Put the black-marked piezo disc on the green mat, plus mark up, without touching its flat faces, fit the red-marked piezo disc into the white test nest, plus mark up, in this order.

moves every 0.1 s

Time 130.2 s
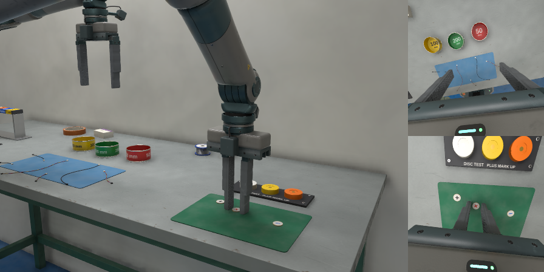C513 R516582441500600500581500441028e476459389 L423523525500600500581500441128e342468550

hold
R499500499500500500497
hold
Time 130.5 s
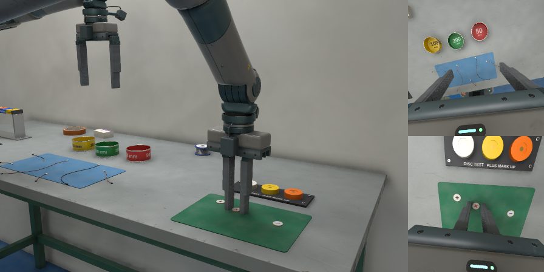C513 R516582441500600500581500441025e476459389 L423523525500600500581500441128e342468550

hold
R499500499500500500497
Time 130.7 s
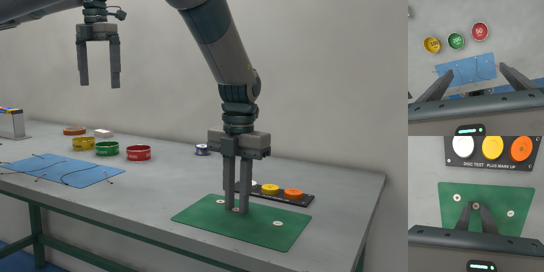C513 R516582441500600500581500441022e476459389 L423523525500600500581500441128e342469550

hold
R499500500500500500497
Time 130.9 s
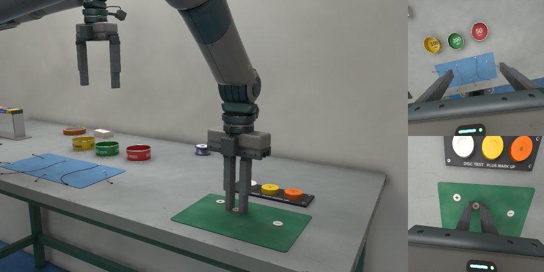C513 R516582441500600500581500441020e476459389 L423523525500600500581500441128e342469550

hold
R499500500500500500497
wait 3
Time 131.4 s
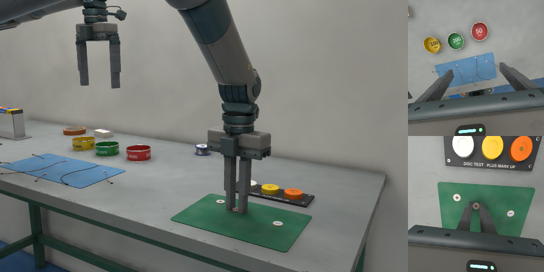C513 R516582441500600500581500441019e476459389 L423523525500600500581500441128e342469550

hold
R499495500
R499490503
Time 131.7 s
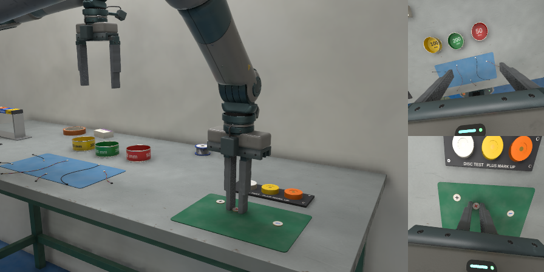C513 R516582441500600500581500441019e476459389 L423523525500600500581500441128e342469550

R501482510
R504476520
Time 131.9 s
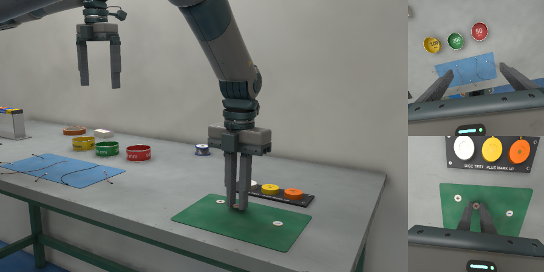C513 R516580442500600500581500441019e476458389 L423523525500600500581500441128e342469550

R509474533
R512477544
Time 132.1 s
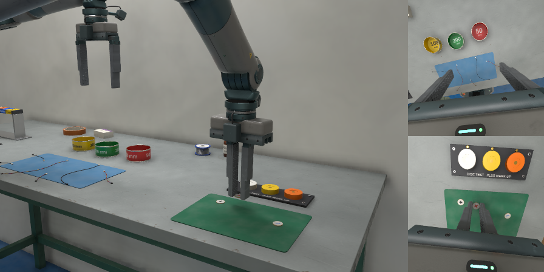C513 R518576448500600500581500441019e476457392 L423523525500600500581500441128e342468550

R514484551
R514491552
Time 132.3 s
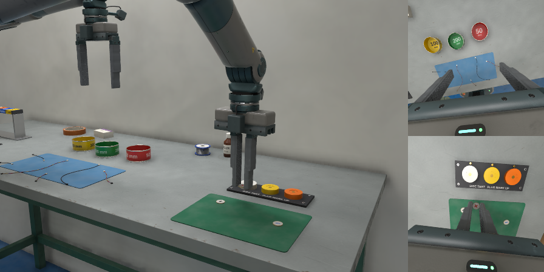C513 R521573456500600499581500441019e476458399 L423523525500600500581500441128e342468550

R512497549e501516549
R511501543501500499500e501518545
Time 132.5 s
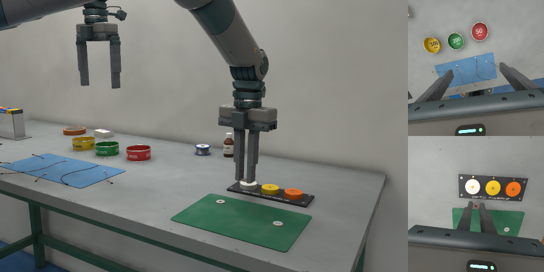C513 R523573464499600499581500441019e476460406 L423523525500600500581500441128e342468550

R509505536e500518539
R507507528
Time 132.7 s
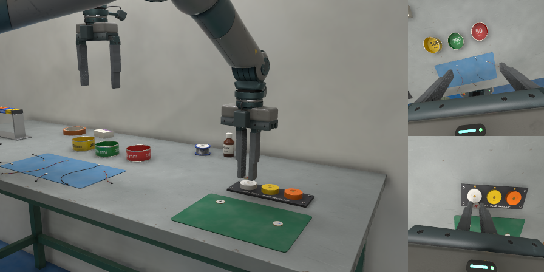C513 R525574469500600500581500441019e476462412 L423523525500600500581500441128e342468550

R504509519
R502509512
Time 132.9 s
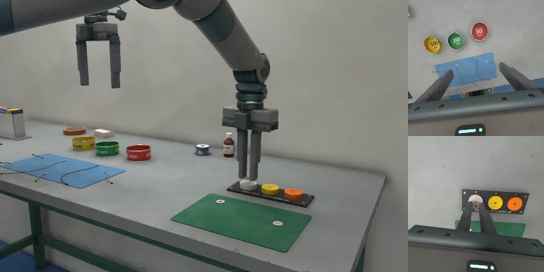C513 R526576472500600500581500441019e476464416 L423523525500600500581500441128e342468550

R500507506
R500504503
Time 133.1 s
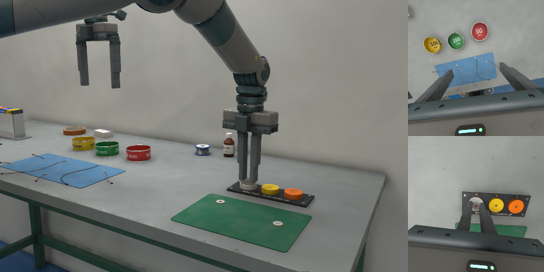C513 R526577473500600500581500441019e476466418 L423523525500600500581500441128e342468550

R499502501
hold
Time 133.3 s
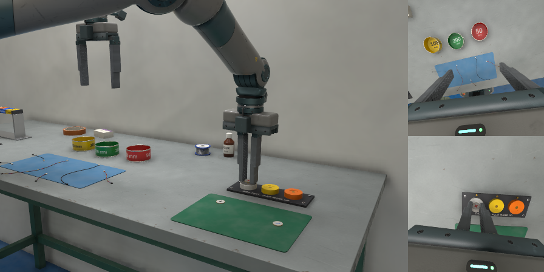C513 R526578474500600500581500441019e477466418 L423523525500600500581500441128e342468550

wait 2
R499499499
R499500499
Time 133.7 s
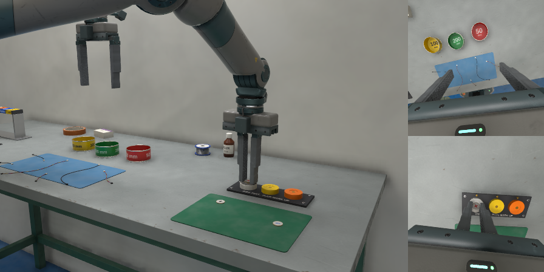C513 R526578474500600500581500441019e477466418 L423523525500600500581500441128e342468550

R499501499
hold
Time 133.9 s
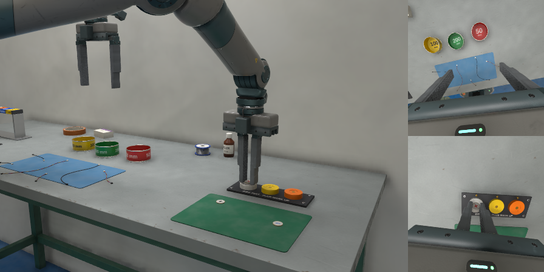C513 R526578474500600500581500441019e477467418 L423523525500600500581500441128e342468550

hold
hold
R498499499500500500507
